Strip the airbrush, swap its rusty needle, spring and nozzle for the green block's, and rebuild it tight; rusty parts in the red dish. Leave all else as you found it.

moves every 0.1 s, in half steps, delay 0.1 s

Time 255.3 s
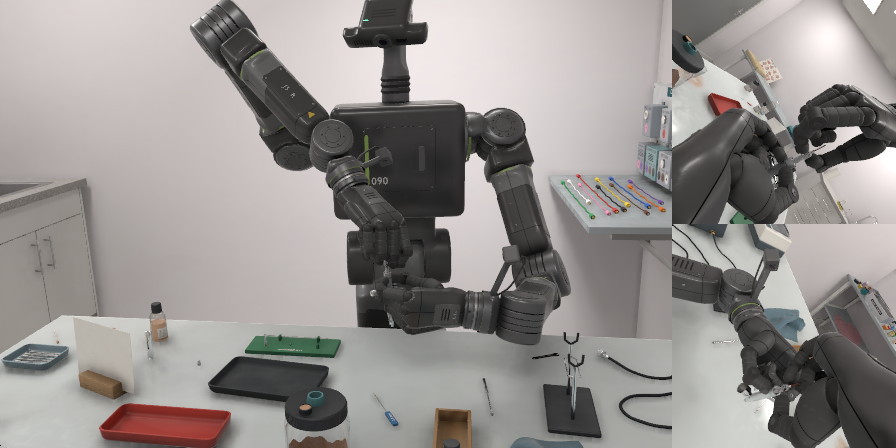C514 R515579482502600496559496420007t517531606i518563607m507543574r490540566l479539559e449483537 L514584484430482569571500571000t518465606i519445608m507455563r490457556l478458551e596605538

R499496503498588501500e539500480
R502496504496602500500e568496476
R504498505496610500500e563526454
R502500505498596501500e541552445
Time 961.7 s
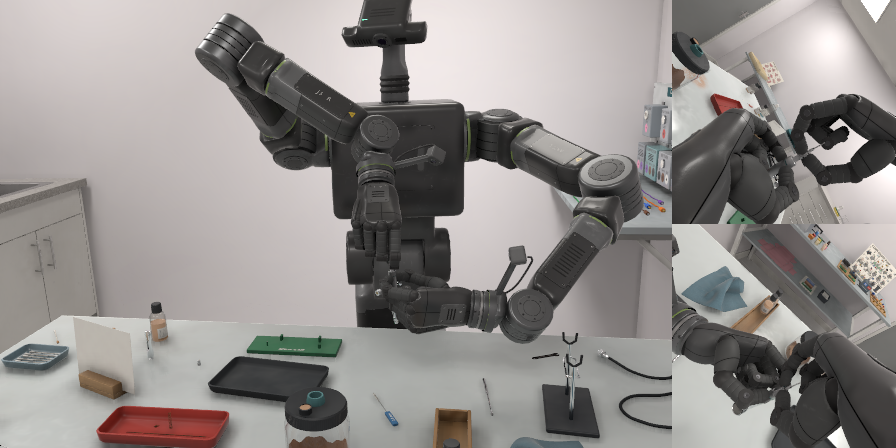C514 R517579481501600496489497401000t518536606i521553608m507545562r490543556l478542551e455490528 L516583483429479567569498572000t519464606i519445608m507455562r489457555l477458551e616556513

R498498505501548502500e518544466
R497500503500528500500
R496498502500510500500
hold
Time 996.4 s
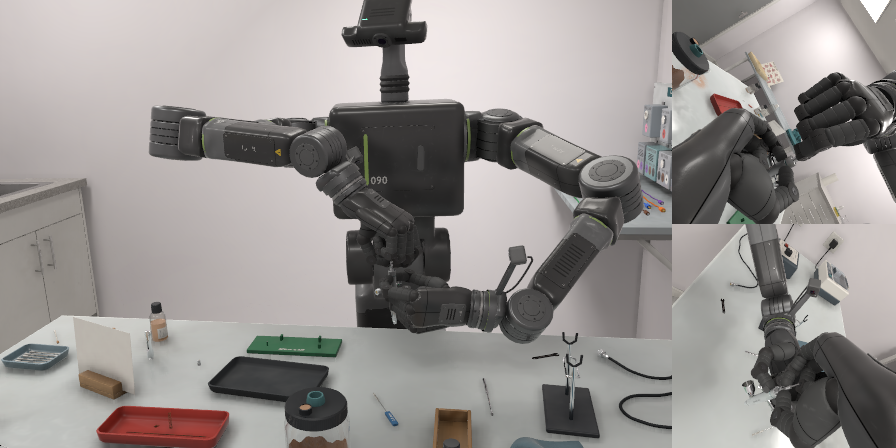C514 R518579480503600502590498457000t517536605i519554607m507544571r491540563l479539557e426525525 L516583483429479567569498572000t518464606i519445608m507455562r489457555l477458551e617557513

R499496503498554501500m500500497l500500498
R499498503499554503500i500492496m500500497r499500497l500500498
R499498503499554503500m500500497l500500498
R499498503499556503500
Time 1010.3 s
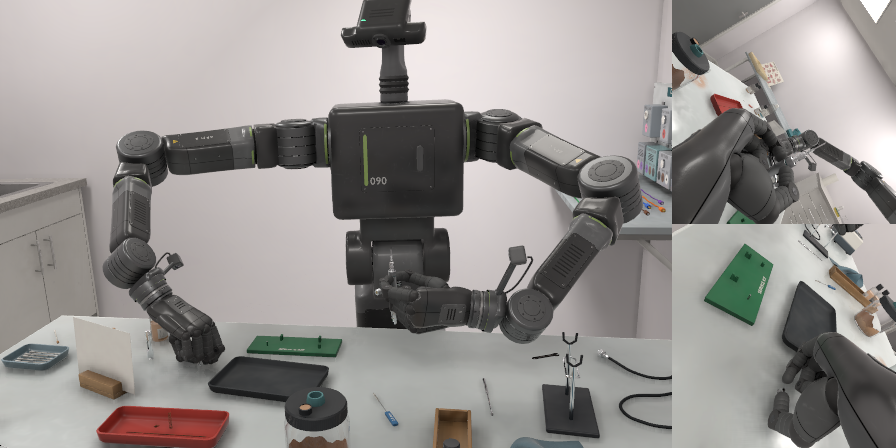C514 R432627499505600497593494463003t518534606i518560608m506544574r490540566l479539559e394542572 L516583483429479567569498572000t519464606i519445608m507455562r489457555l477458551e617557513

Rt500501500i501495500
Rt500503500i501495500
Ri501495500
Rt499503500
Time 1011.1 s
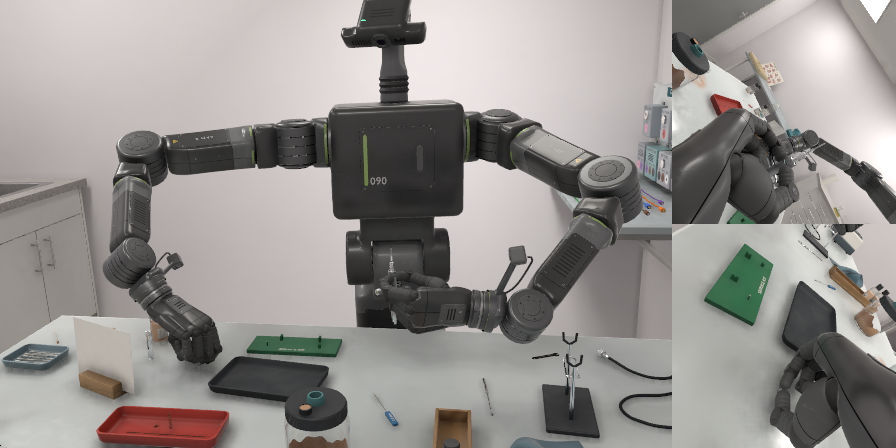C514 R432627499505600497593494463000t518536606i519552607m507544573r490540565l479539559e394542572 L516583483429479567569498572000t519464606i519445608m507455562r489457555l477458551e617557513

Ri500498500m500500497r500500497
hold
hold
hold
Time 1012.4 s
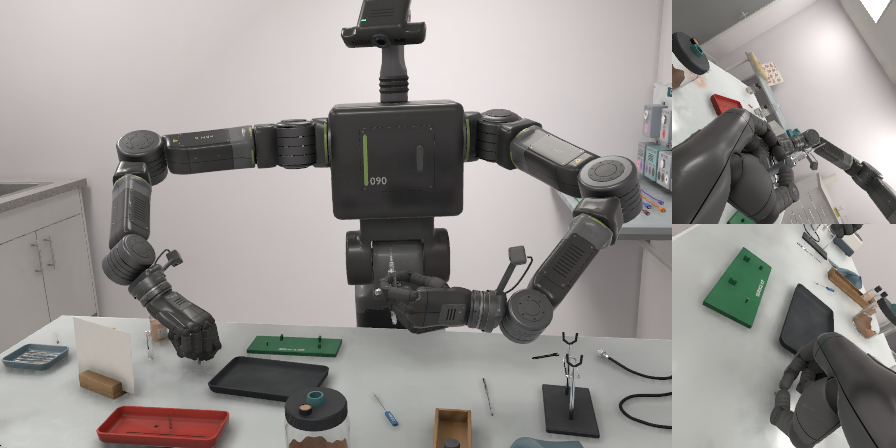C514 R432625499506600498593494464000t518537606i519551608m507544570r490540562l479539556e394542572 L516583483429479567569498572000t519464606i519445608m507455562r489457555l477458551e617557513

R544418491500476500500t500502499m500500501
R565402489499464498500
R579398485501456497500l500500501e517474449
R585400484502452499500t500501500e524466430
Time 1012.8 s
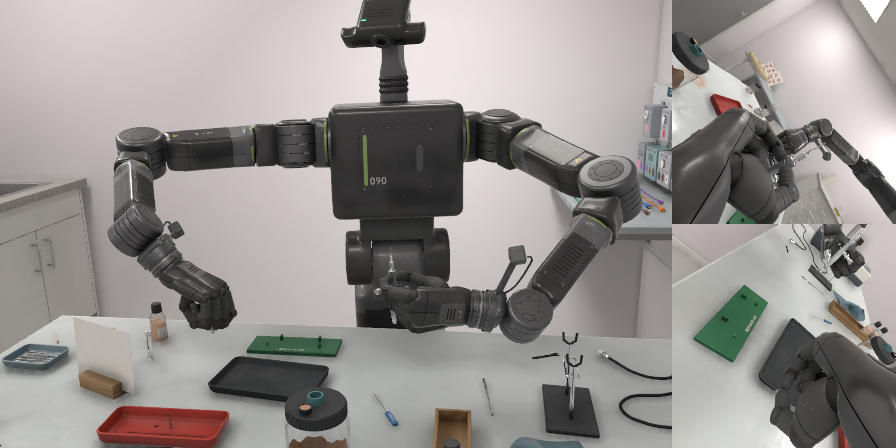C514 R442608497507600498598493483000t518537606i519552608m507544570r490541563l479539556e395539570 L516583483429479567569498572000t519464606i519445608m507455562r489457555l477458551e617557513

R589404483502450499500e531464421
R589412485502450499500e538468418
R589418485501450497500t500502499e547466414 Lt502481489
R589426485501450497500
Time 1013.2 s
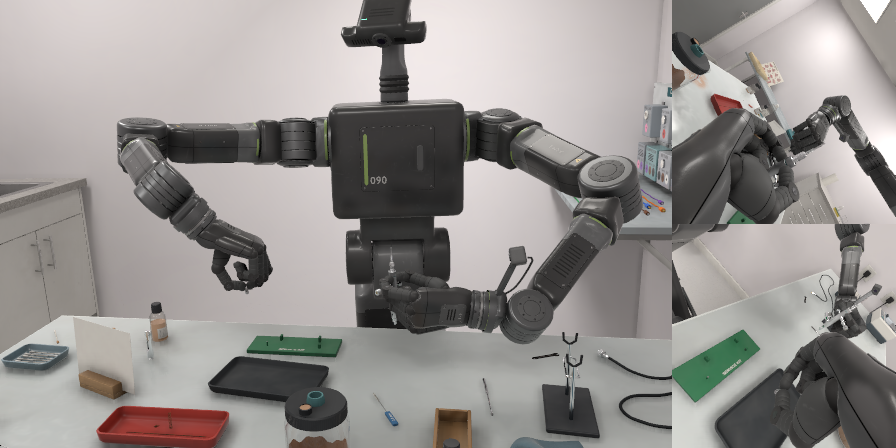C514 R460589493507600502598493518000t518537607i519551608m507544570r490541563l478539557e400532555 L516583483429479567569498572000t519464606i519445608m507455562r489457555l477458551e617557513

R588434485501450497500
R589438485502450499500
R591446484502450499500e583472415
R589454483502450499500e592472420
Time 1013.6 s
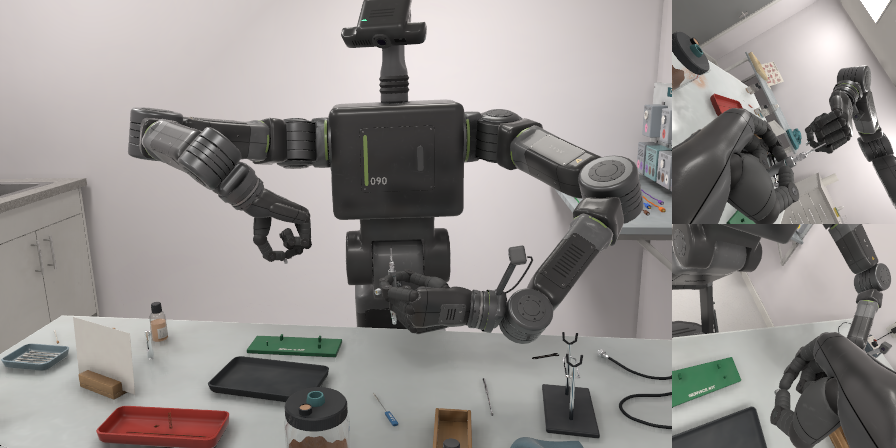C514 R478575490507600506585491552000t518537606i519552608m507544570r490541563l478539557e413526537 L516583483429479567569498572000t518464606i519445608m507455562r489457555l477458551e617557513

R587460484500450500500
R589466485500450500500
R589474485502450499500
R589478485502450499500e624498443
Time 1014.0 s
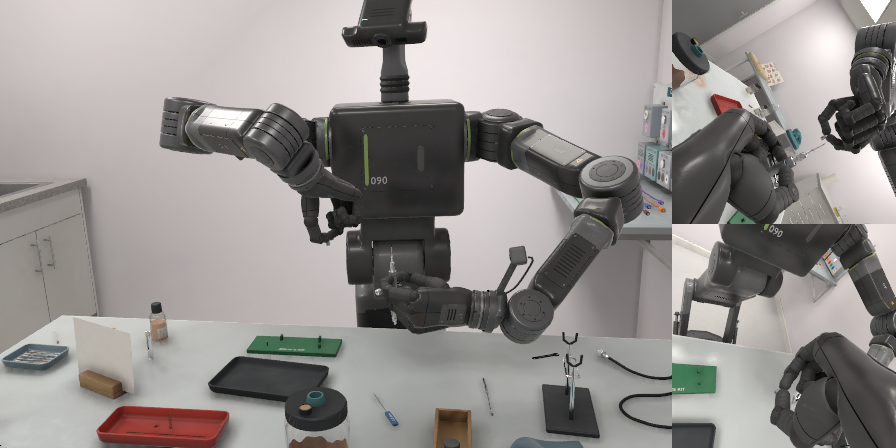C514 R496568486505600509561490579000t518537606i519552608m507544570r490541563l478539557e433522522 L516583483429479567569498572000t518464606i519445608m507455562r489457555l477458551e617557513

R588484485500452500500e628496454
R581490486500454500500e629502465
R568498490500460500500e613504478
R550504495500470500500e590504486
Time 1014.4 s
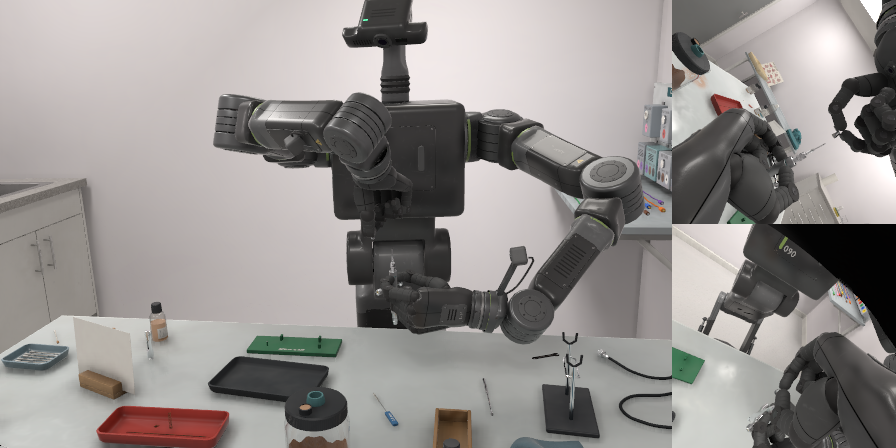C514 R514565482502599511531489595000t518537606i519552608m507544570r490541563l478539557e458522512 L516583483429479567569498572000t518464606i519445608m507455562r489457555l477458551e617557513

R526508499500484500500e550504495
R509510500
hold
hold
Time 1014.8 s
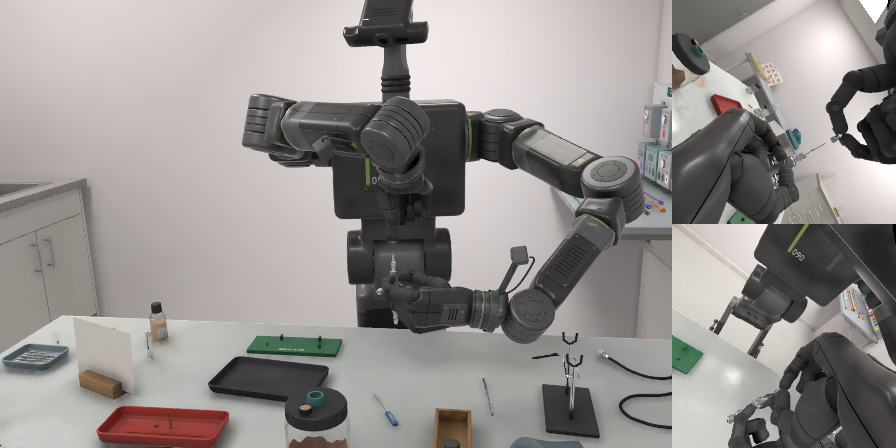C514 R519567481501599512521488597000t518537606i519552608m507544570r490541563l478539557e471522510 L516583483429479567569498572000t518464606i519445608m507455562r489457555l477458551e617557513

R499498503
hold
hold
hold
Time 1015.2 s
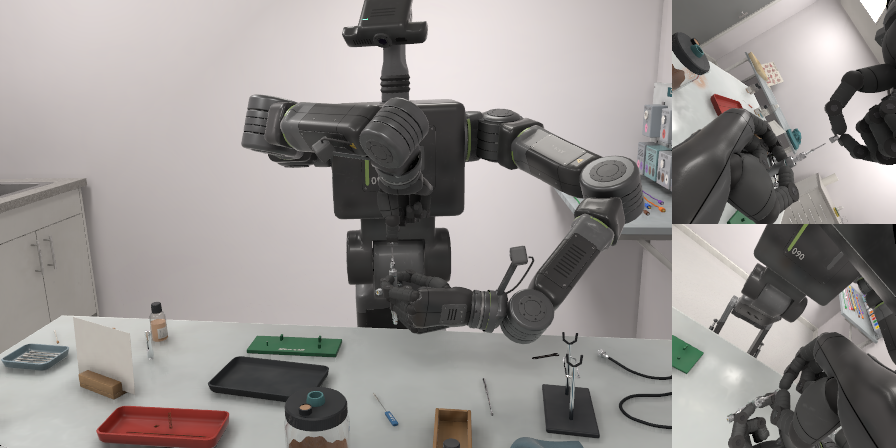C514 R519567481501599512521489597000t518537606i519552608m507544570r490541563l478539557e471523510 L516583483429479567569498572000t518464606i519445608m507455562r489457555l477458551e617557513

R497498503
R495498504
R493500503
hold
R497498503
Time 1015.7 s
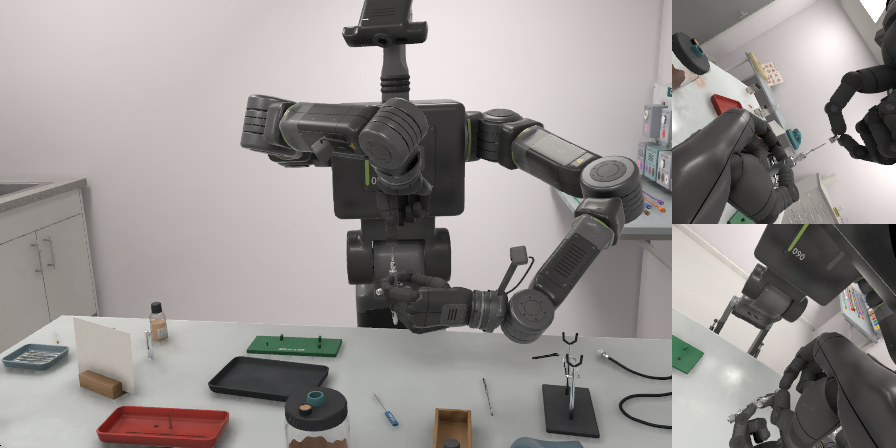C514 R519567481501599511521489597000t518537606i519552608m507544570r490541563l478539557e470523510 L516583483429479567569498572000t518464606i519445608m507455562r489457555l477458551e617557513

hold
hold
R499498503499498498500
R499498503498498496500
R500500504498500495500
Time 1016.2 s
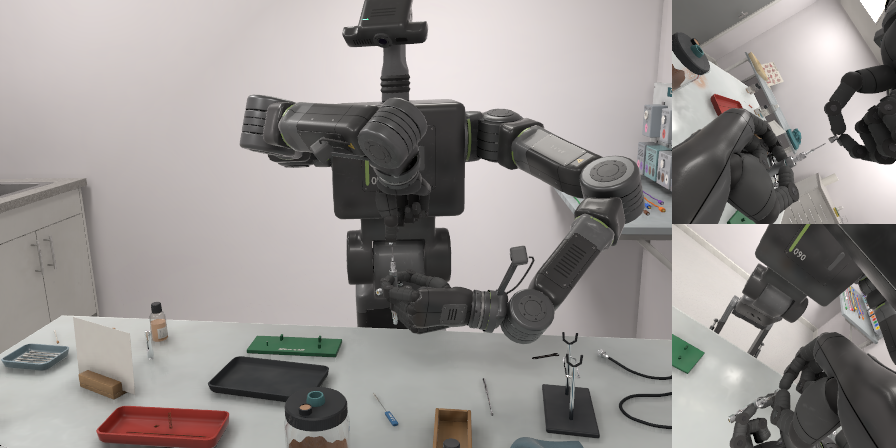C514 R519567481501599511520489597000t518537606i519552608m507544570r490541563l478539557e470523510 L516583483429479567569498572000t518464606i519445608m507455562r489457555l477458551e617557513

R500500504497502493500
R500500504497500493500
R499500503498500495500
R499500503
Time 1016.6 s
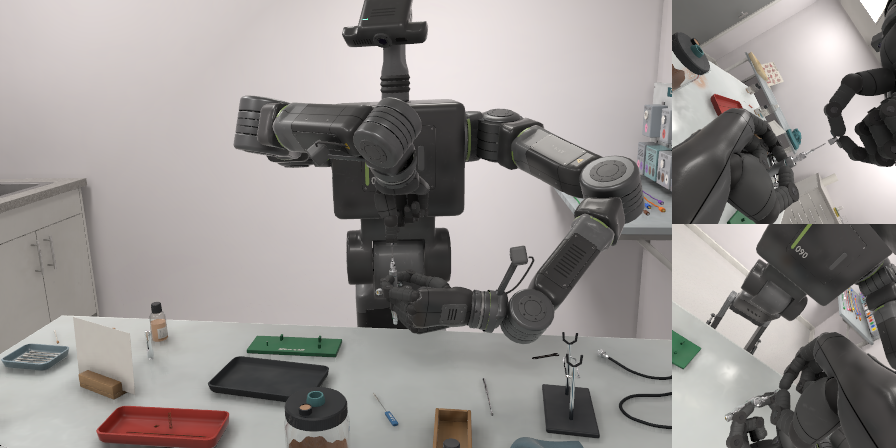C514 R519568482506599509519490598000t518537606i519552608m507544570r490541563l478539557e467523510 L516583483429479567569498572000t518464606i519445608m507455562r489457555l477458551e617557513

R499500503
hold
hold
R499498503
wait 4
R499500503
hold
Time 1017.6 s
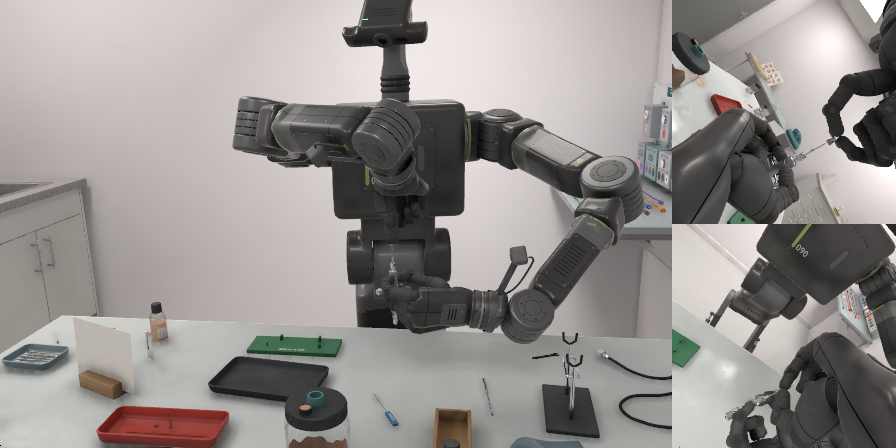C514 R519568481507599509520490597000t518537606i519552608m507544570r490541563l478539557e467523511 L516583483429479567569498572000t518464606i519445608m507455562r489457555l477458551e617557513

R499502503
R499502503
R499504503
R499504503
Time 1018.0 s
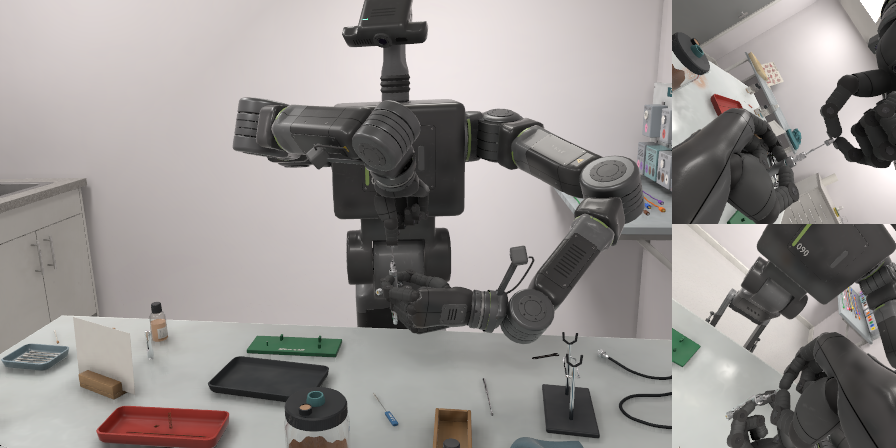C514 R519569481507599509520490597000t518537606i519552608m507544570r490541563l478539557e467523510 L516583483429479567569498572000t518464606i519445608m507455562r489457555l477458551e617557513

R499504503
hold
R500502504
hold
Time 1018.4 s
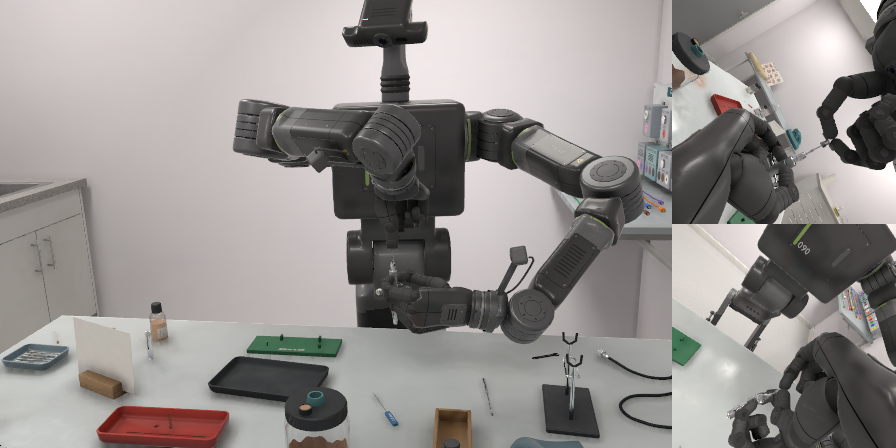C514 R519570481507599509520490597000t518537606i519552608m507544570r490541563l478539557e467524510 L516583483429479567569498572000t518464606i519445608m507455562r489457555l477458551e617557513

hold
hold
hold
hold
R496500502
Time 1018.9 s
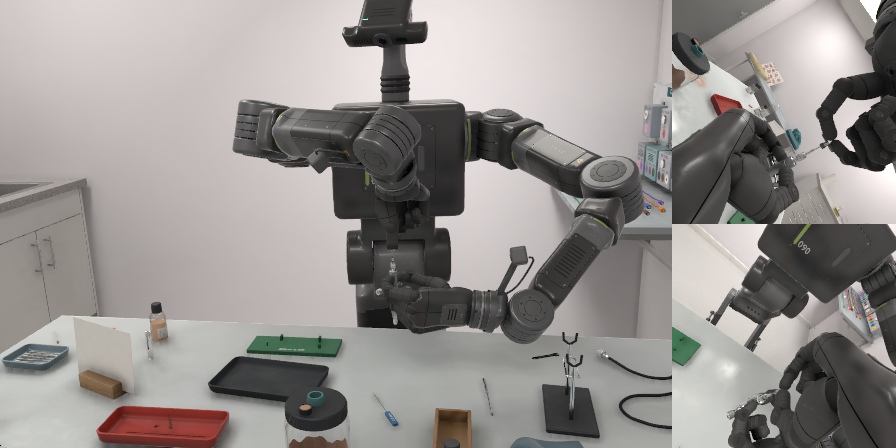C514 R520570482507599509520490597000t518537606i519552608m507544570r490541563l478539557e467524510 L516583483429479567569498572000t518464606i519445608m507455562r489457555l477458551e617557513

hold
R497502503
R499504503
R499506503
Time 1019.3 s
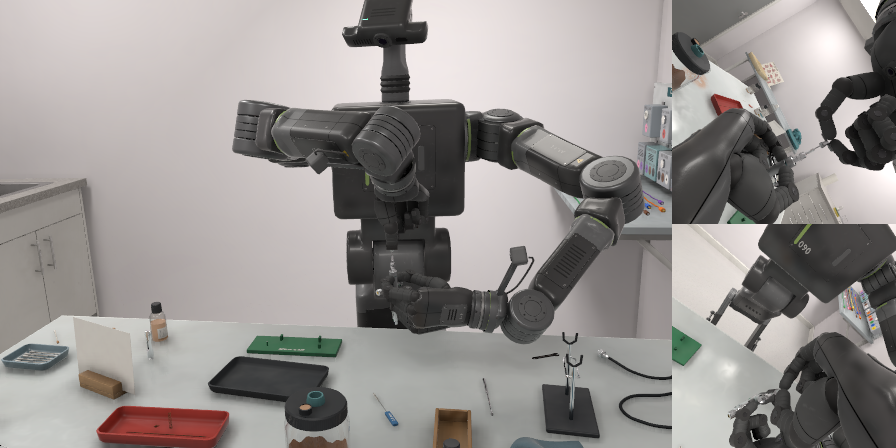C514 R519570481507599509520490597000t518537606i519552608m507544570r490541563l478539557e467524510 L516583483429479567569498572000t518464606i519445608m507455562r489457555l477458551e617557513

hold
R500504504
hold
R497504503
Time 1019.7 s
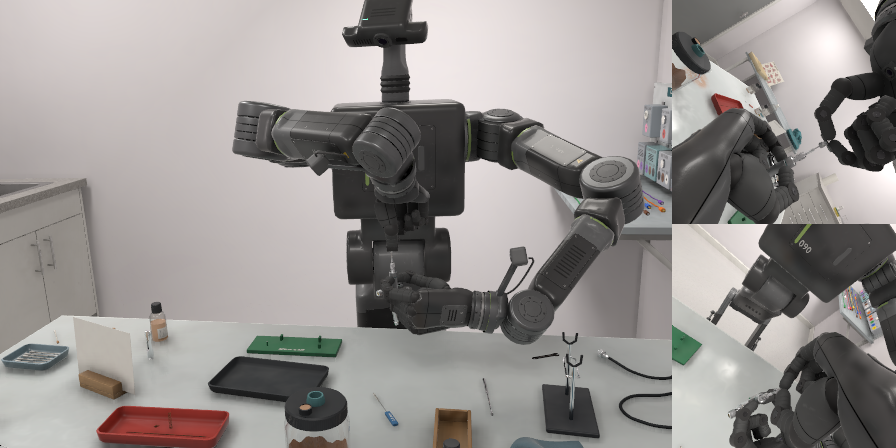C514 R520571481507599509520490597000t518537606i519552608m507544570r490541563l478539557e467525510 L516583483429479567569498572000t518464606i519445608m507455562r489457555l477458551e617557513

hold
hold
hold
hold
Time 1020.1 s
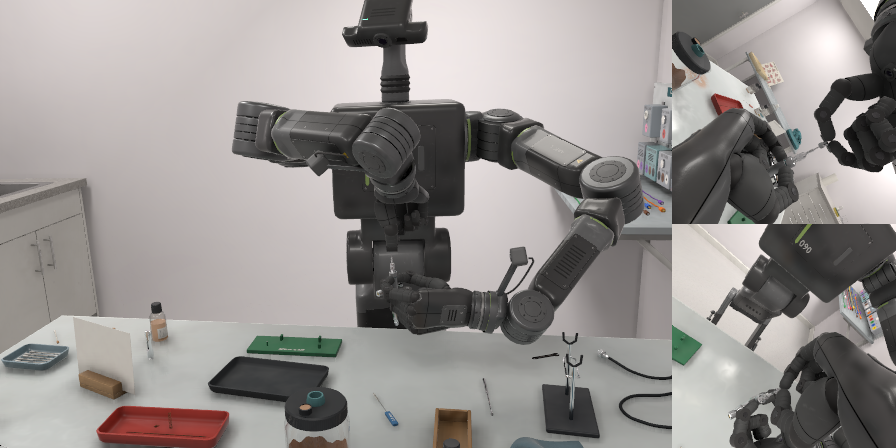C514 R519571481507599509520490597000t518537606i519552608m507544570r490541563l478539557e466525510 L516583483429478567569498572000t518464606i519445608m507455562r489457555l477458551e617557513

R499502503
R499500503
hold
R499498503
hold
R499498503
hold
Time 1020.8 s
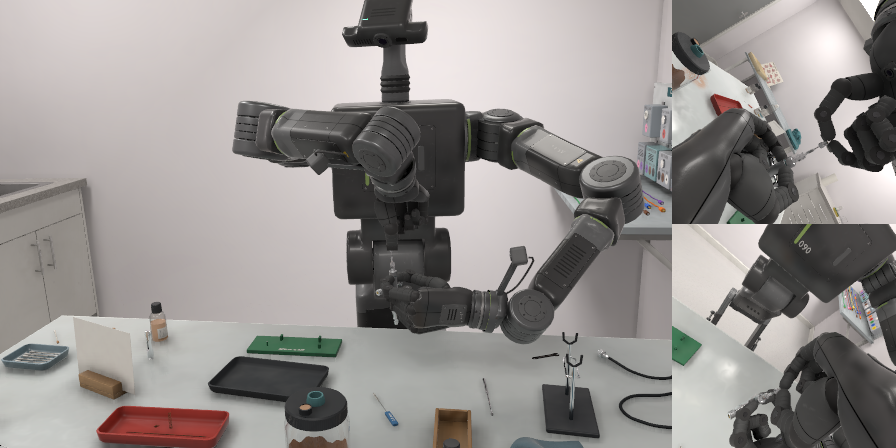C514 R519571481506599509520490597000t518537606i519552608m507544570r490541563l478539557e467525510 L516583483429478567569498572000t518464606i519445608m507455562r489457555l477458551e617557513

hold
Rt500501500i500499500
Rt500500499i500500499
Rt500499500i500501500
Rt500498500i500502500
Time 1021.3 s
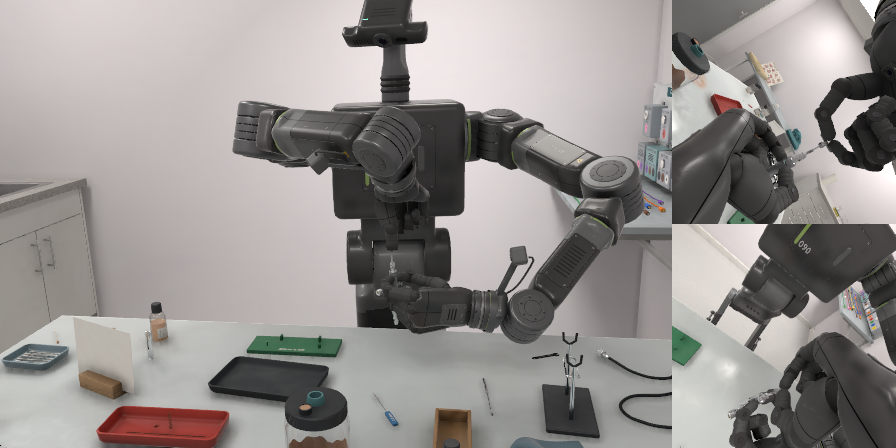C514 R519571481506599509520490597000t518537606i519552608m507544570r490541563l478539557e467525510 L516583483429479567569498572000t518464606i519445608m507455562r489457555l477458551e617557513

Rt500497500i499503500
Rt500496500i499503500
R499496503t500496500i499507500m500500501r500500501l500500501
Rt500498500m500500502r500500502l500500502
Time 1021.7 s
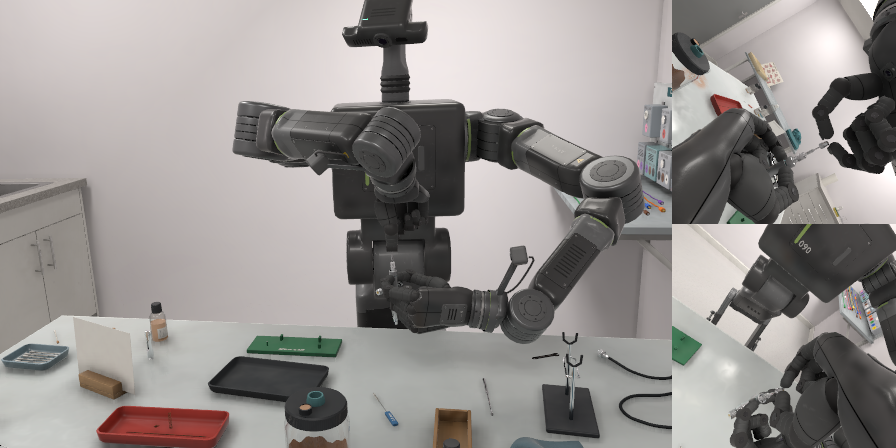C514 R519571481506599509520490597000t517534606i519555607m507544571r490541563l478539557e467525510 L516583483429479567569498572000t518464606i519445608m507455562r489457555l477458551e617557513

hold
Rm499500502
Rt500501501i500501500r500499501l501500501
Rm500500502
hold
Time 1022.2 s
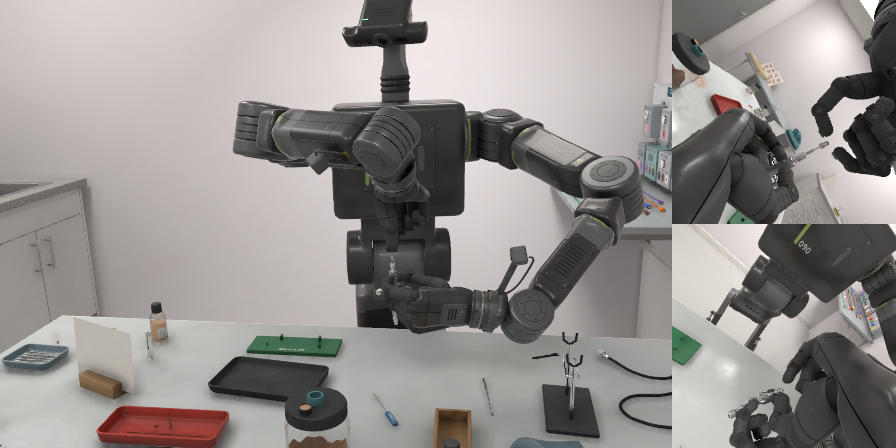C514 R519571481507599509520490597005t517533607i518561608m506544574r490540566l479539559e467525510 L516583483429479567569498572000t518464606i519445608m507455562r489457555l477458551e617557513

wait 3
R497498503499504503500t500498500i500501500
R497498503499510507500
R498498501501524506500e487490506
R498498501502542504500
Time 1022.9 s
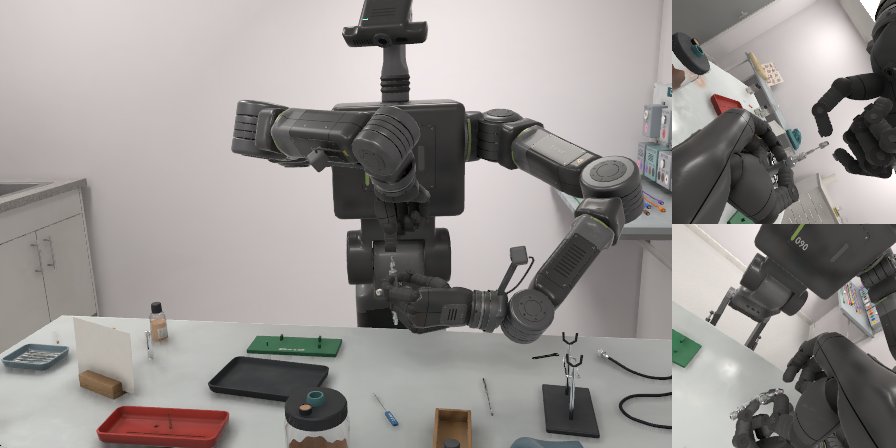C514 R519571481504600509525491596007t517531607i518562608m507544575r490540566l479539560e466524510 L516583483429479567569498572000t518464606i519445608m507455562r489457555l477458551e617557513

R498498501501570502500
R496498502501594502500e393524519
R496496500501604502500
R495496498501608502500
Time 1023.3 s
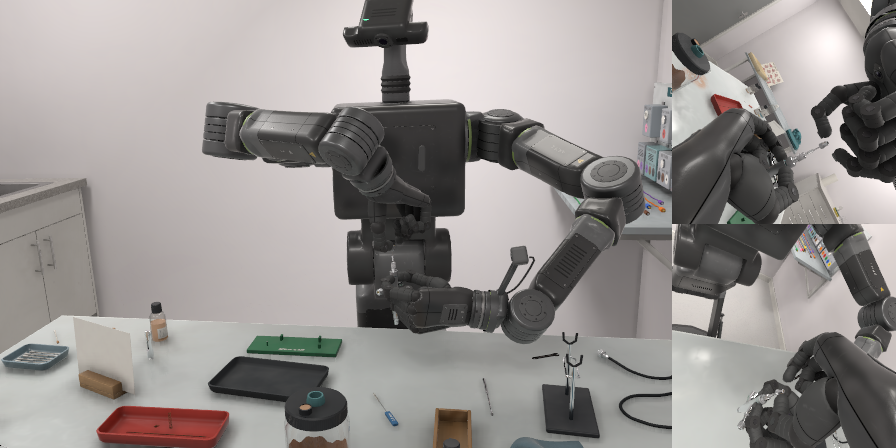C514 R519571481506600507571491570007t517531607i518562608m507544575r490540566l479539560e453524513 L516583483429479567569498572000t518464606i519445608m507455562r489457555l477458551e617557513

R497494499501608502500e405474548
R498496501501604502500
R499496503500588500500e446450546
R499496503500566500500
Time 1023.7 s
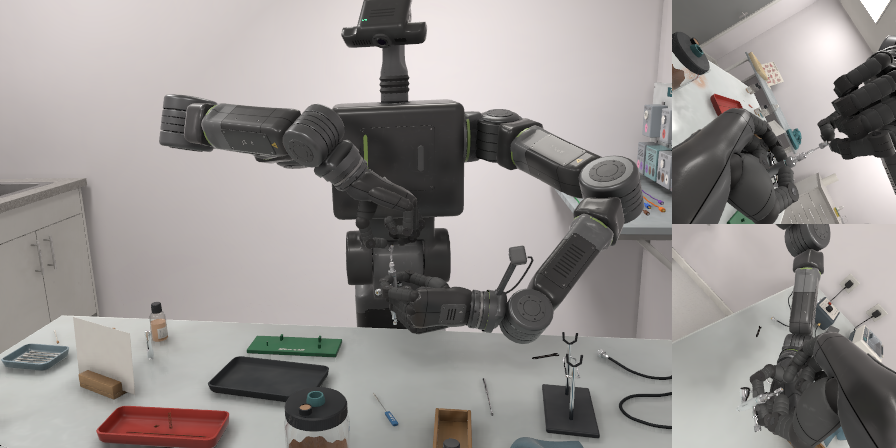C514 R519570480507600503600493503007t517531607i518562608m507544575r490540566l479539560e433521522 L516583483429479567569498572000t518464606i519445608m507455562r489457555l477458551e617557513

R501496502500538500500
hold
hold
R501498502499500498500
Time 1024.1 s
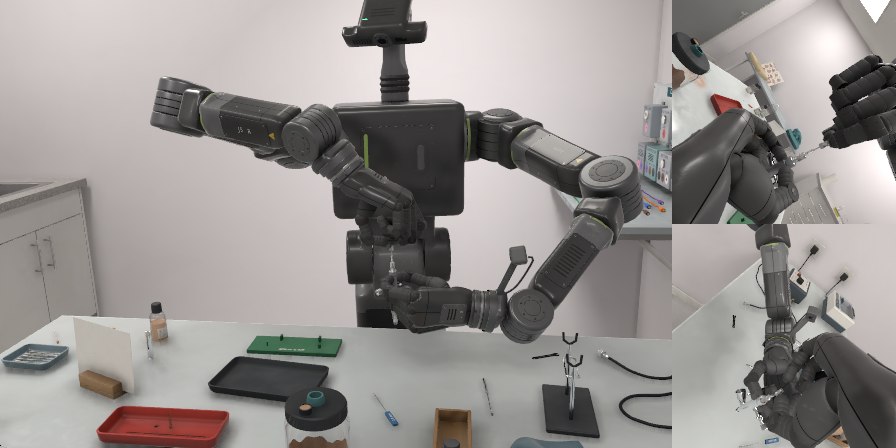C514 R519570480507600502598493480007t517531607i518562608m507544575r490540566l479539560e429514527 L516583483429479567569498572000t518464606i519445608m507455562r489457555l477458551e617557513

hold
R500498504500500500500
R499498503
hold
R498502501
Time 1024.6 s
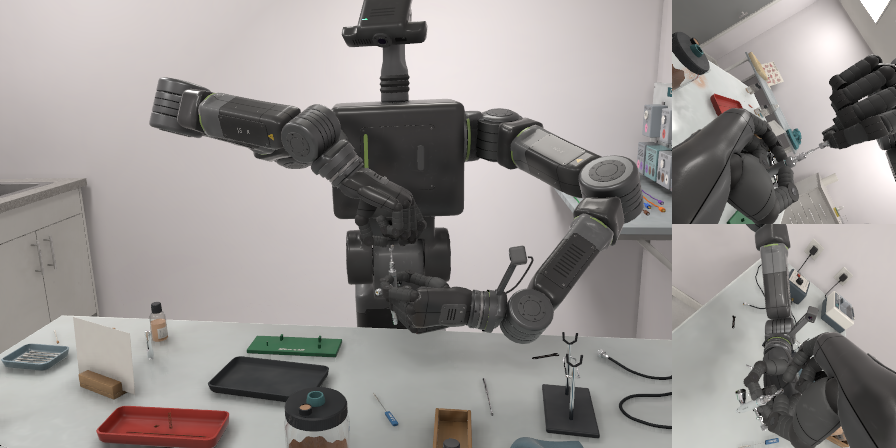C514 R519570480508600501598493480007t517531607i518562608m507544575r490540566l479539560e429514527 L516583483429479567569498572000t518464606i519445608m507455562r489457555l477458551e617557513

R498506501
R496506502
R495504504
R495502504
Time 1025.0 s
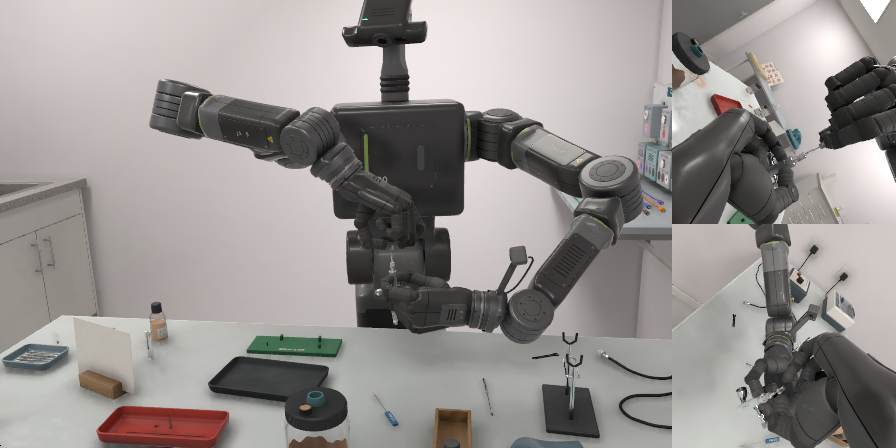C514 R518571480508600502598493480007t517531607i518562608m507544575r490540566l479539560e428515527 L516583483429479567569498572000t518464606i519445608m507455562r489457555l477458551e617557513

R497502503
R499500503
R499498503
hold
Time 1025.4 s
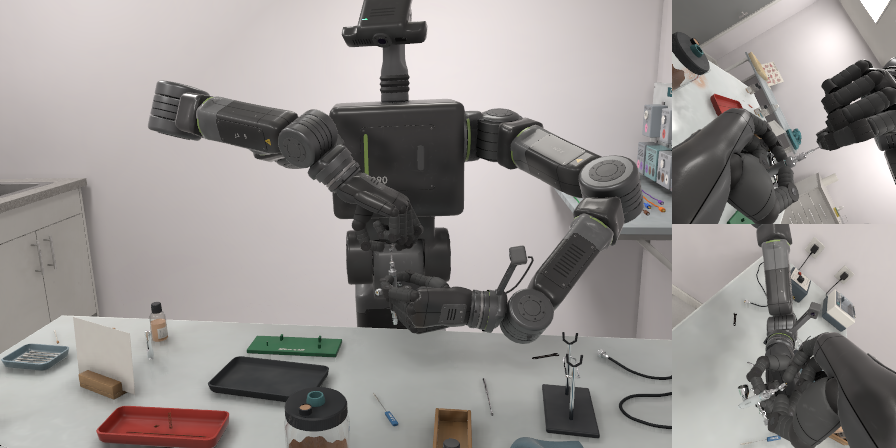C514 R517572480508600502598493480007t517531607i518562608m507544575r490540566l479539560e428515527 L516583483429479567569498572000t518464606i519445608m507455562r489457555l477458551e617557513

R499498503
R499498503
R497498503
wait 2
R499498503
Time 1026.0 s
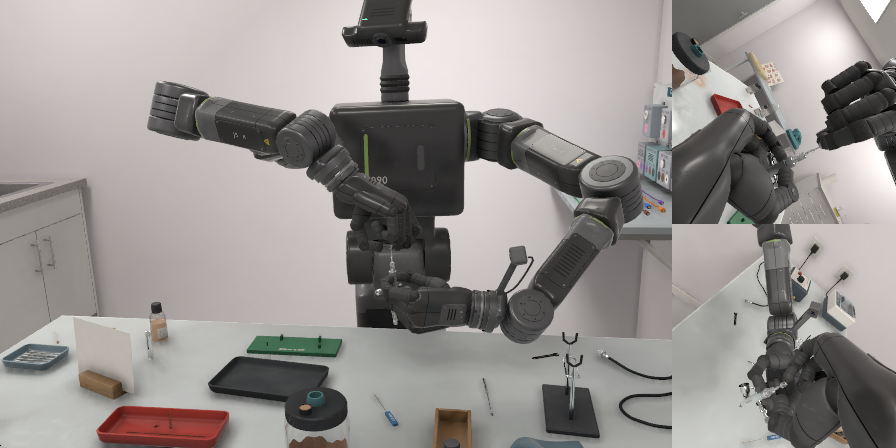C514 R517572480508600502598493480007t517531607i518562608m507544575r490540566l479539560e427516528 L516583483429479567569498572000t518464606i519445608m507455562r489457555l477458551e617557513

hold
R499498503
hold
R499498503
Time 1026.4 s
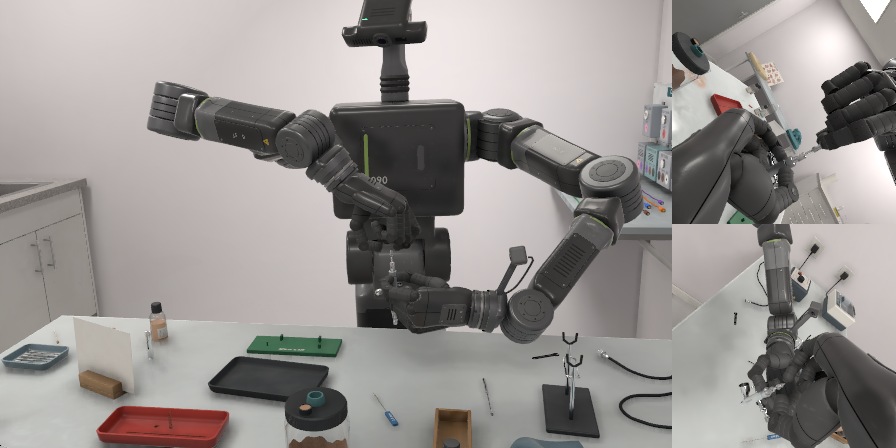C514 R516572480508600502598493480007t517531607i518562608m507544575r490540566l479539560e427516528 L516583483429479567569498572000t518464606i519445608m507455562r489457555l477458551e617557513

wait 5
R501496502
R503496501
hold
hold
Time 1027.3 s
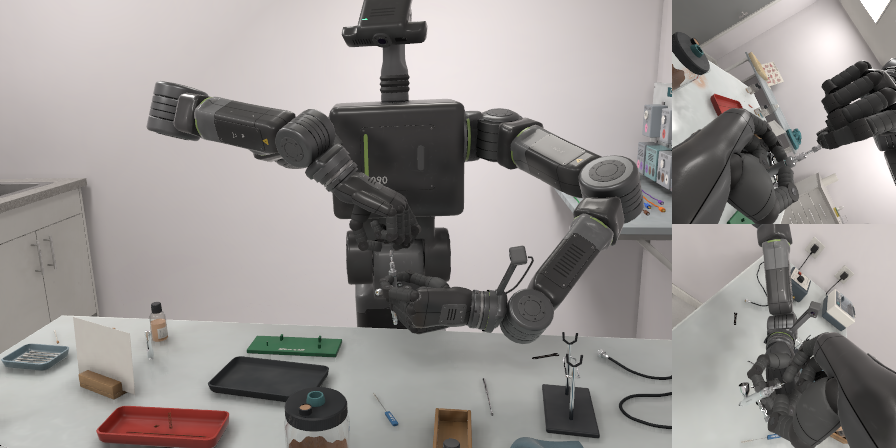C514 R516572480508600502598493480007t517531607i518562608m507544575r490540566l479539560e427516528 L516583483429479567569498572000t518464606i519445608m507455562r489457555l477458551e617557513

hold
R503498503t500501500
R508498503
R512498501
R511498500498498501500
R507498501500486500500
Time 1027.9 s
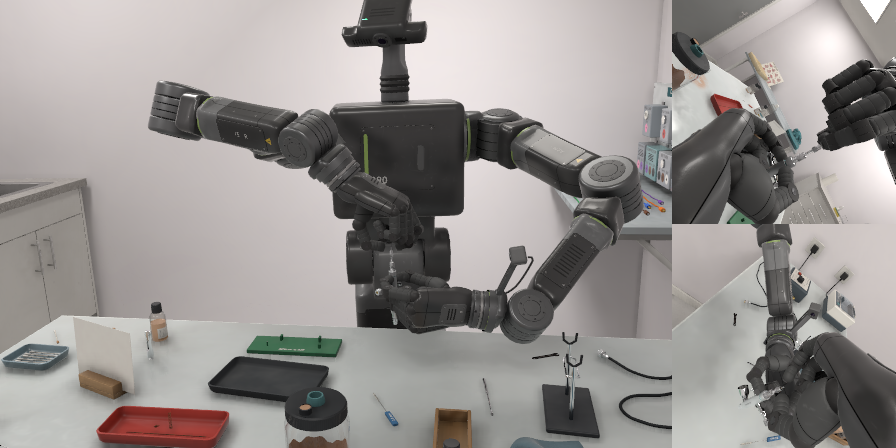C514 R518572480508600502598493480006t517532607i518562608m507544575r490540566l479539560e428516527 L516583483429479567569498572000t518464606i519445608m507455562r489457555l477458551e617557513

R503498503500468500500e512524484
R502502504499444498500
R502502504497422499500e546546460
R502504505499402498500
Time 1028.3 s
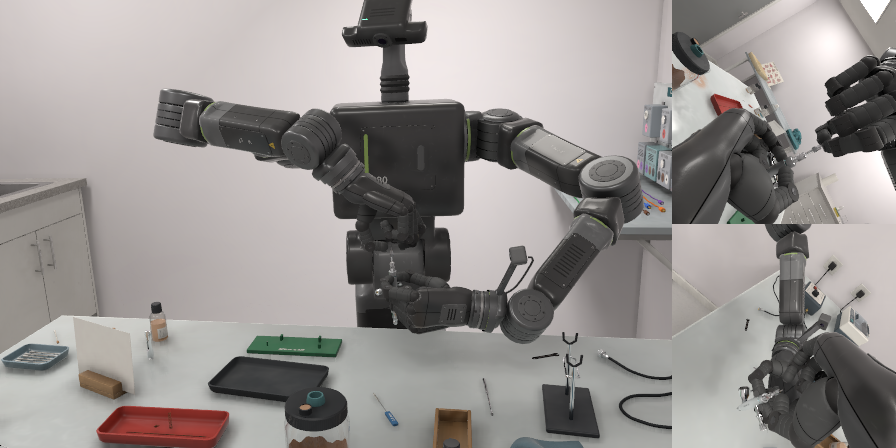C514 R519572480507600502600492501006t517532607i518562608m507544575r490540566l479539560e431520523 L516583483429479567569498572000t518464606i519445608m507455562r489457555l477458551e617557513

R504502505498390496500e600534445
R505502507498384496500
R503500507497382497500e626510459
R501502508497388499500e623506472
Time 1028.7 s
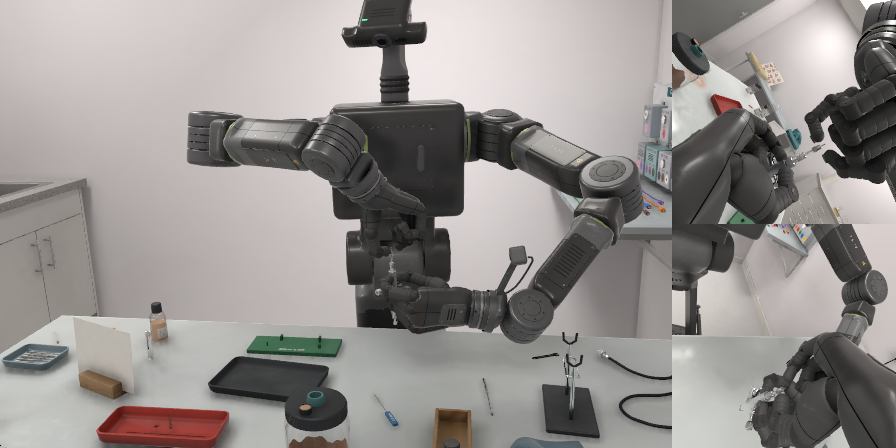C514 R519573481507600507572491569006t517532607i518562608m507544575r490540566l479539560e449528513 L516583483429479567569498572000t518464606i519445608m507455562r489457555l477458551e617557513

R501500506497396499500e615492484
R499502507498410501500e601464497
R498500505496428502500e585434510
R496498502496456502500e558444514
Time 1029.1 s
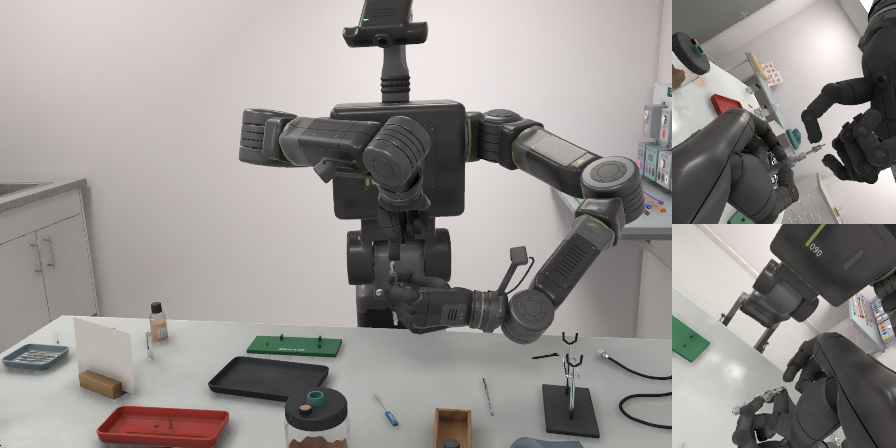C514 R519574482503600509506491599006t517532607i518562608m507544575r490540566l479539560e471526510 L516583483429479567569498572000t518464606i519445608m507455562r489457555l477458551e617557513

R496498502498480501500
hold
hold
hold
